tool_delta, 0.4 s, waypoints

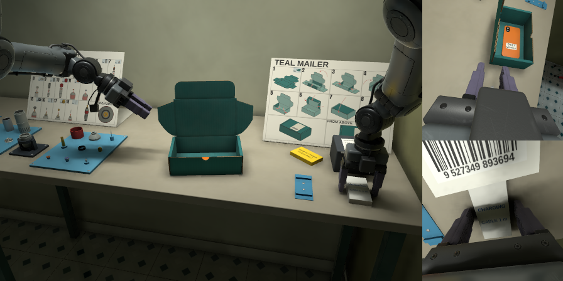R 390 527 721, 0 100 0, 97 0 -26, 75. L -213 386 951, 77 64 0, -1 0 -100, 31. Base. Camera 543, -1 46 89, 100 2 0

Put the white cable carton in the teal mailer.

R500500500500500500492 L500500500500499500500 B500500500
